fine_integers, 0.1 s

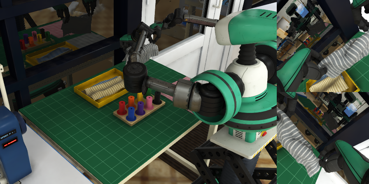R 693 -141 996, 16 0 -99, 95 26 15, 0, tips 14 41 123, 23 53 125, 6 53 124, -10 43 56, -22 42 51. L 679 50 996, 16 1 -99, -98 10 -16, 0, tips 16 -41 123, 24 -57 125, 5 -56 125, -10 -43 56, -22 -41 51. Base. Camera -414 1041 1764, 59 -58 -57, -68 -73 4
69259,-14097,99639,18248,23922,1438,0,1431,4098,12308,2274,5346,12479,556,5349,12410,-1013,4262,5593,-2179,4173,5124,67937,5004,99649,-20264,22303,-1599,3,1577,-4114,12336,2420,-5677,12506,526,-5557,12492,-1017,-4283,5624,-2186,-4145,5120,0,0,0

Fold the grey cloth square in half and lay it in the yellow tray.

68716,-11751,99493,18227,23909,1475,0,1695,5829,11604,2185,4502,12158,594,4545,12000,-1027,4287,5560,-2145,4140,5168,67443,7272,99500,-20284,22331,-1540,8,1781,-5892,11612,2209,-4719,12121,508,-4558,11990,-1070,-4234,5675,-2116,-4058,5192,-3,-9,-4
